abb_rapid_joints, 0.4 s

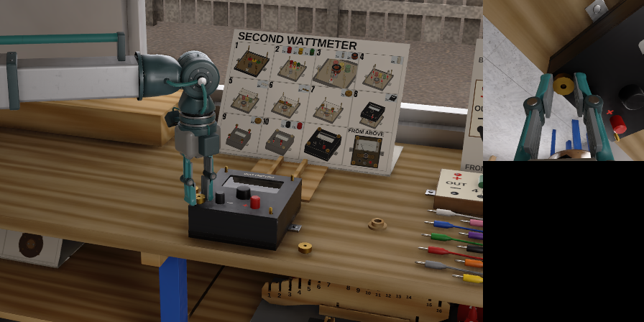R joints -28 88 179 179 0 -88 -111, 774 381 86, 0 0 -100, 65 76 0, 23. Torso joints 607. Base. Camera 1167 -916 702, -22 90 -38, 97 24 1
MoveAbsJ [-27.7,88.3,179.5,179.5,0.1,-88.4,-111.4], vmax, fine, tool0;
g_MoveTo 23.3;
Set_torso [607.1];
Set_base [0.0,0.0,0.0];

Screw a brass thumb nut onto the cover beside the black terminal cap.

MoveAbsJ [-27.7,88.3,179.3,179.3,0.1,-88.2,-46.7], vmax, fine, tool0;
g_MoveTo 12.6;
